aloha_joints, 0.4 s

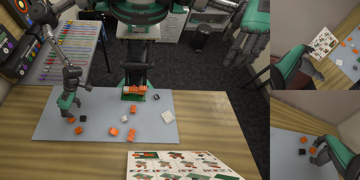R joints 58 63 -77 102 33 -64 82, 520 -325 100, 2 1 -100, 88 -47 1, 43, tips 15 18 124, 24 76 125, 6 76 126, -10 40 66, -21 39 60. L joints 80 61 -37 109 79 -99 25, 458 261 486, 0 0 -100, -97 25 0, 96, tips 15 12 123, 21 -106 124, 4 -106 125, -13 -107 122, -28 -104 102. Torso joints 345. Base. Camera 773 -18 739, -53 1 -85, -3 100 3
[1.404, 1.058, -0.652, 1.902, 1.387, -1.733, 0.445, 1.00, 0.015, 0.012, 0.123, 0.021, -0.106, 0.124, 0.004, -0.106, 0.125, -0.013, -0.107, 0.122, -0.028, -0.104, 0.102, 1.008, 1.104, -1.345, 1.778, 0.570, -1.119, 1.424, 0.45, 0.015, 0.018, 0.124, 0.024, 0.076, 0.125, 0.006, 0.076, 0.126, -0.010, 0.040, 0.066, -0.021, 0.039, 0.060, 0.345, 0.000, 0.000, 0.000]

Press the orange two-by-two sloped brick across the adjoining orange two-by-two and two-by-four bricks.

[1.404, 1.059, -0.651, 1.903, 1.387, -1.733, 0.445, 1.00, 0.015, 0.012, 0.123, 0.021, -0.106, 0.124, 0.004, -0.106, 0.125, -0.013, -0.107, 0.122, -0.028, -0.104, 0.102, 0.996, 1.063, -1.335, 1.598, 0.587, -1.058, 1.368, 0.45, 0.015, 0.018, 0.124, 0.025, 0.076, 0.125, 0.006, 0.076, 0.125, -0.010, 0.040, 0.066, -0.021, 0.039, 0.059, 0.345, 0.000, 0.000, 0.000]
